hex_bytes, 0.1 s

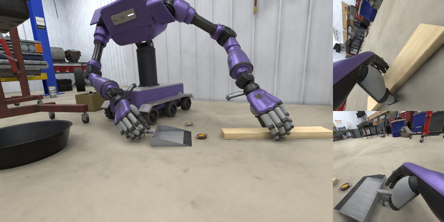R -145 308 1006, 67 74 -7, -11 0 -99, 56, tips 26 41 217, 36 122 219, 7 123 219, -22 124 213, -48 127 191. L 562 342 937, 42 91 -7, 11 2 99, 118, tips 26 -10 218, 37 -154 220, 7 -154 220, -22 -155 213, -48 -156 191. Camera 371, -1 20 98, 100 6 0

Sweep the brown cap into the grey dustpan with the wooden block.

800800800800800800AA68008008008008008008008008008008008008008008008008008008008008004C9800800800800800800800800800800800800800800800
